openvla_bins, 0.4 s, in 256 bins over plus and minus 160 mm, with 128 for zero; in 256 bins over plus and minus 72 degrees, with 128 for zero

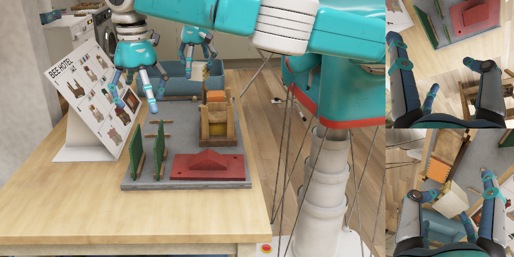R 16 -191 1049, 8 83 55, -93 -14 35, 53, tips 0 -33 123, 77 0 121, 0 34 123, -75 0 122. L -111 -62 740, 4 89 45, 91 -22 34, 68, tips 0 41 123, 95 0 110, 0 -41 123, -96 0 109. Base. Camera 515, -4 -89 -45

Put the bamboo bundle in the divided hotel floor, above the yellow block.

162 169 86 126 98 113 78 128 128 128 128 128 128 128 128 128 128 128 128 128 128 128 128 128 128 139 128 128 128 128 128 128 128 128 128 128 128 128 128 128 128
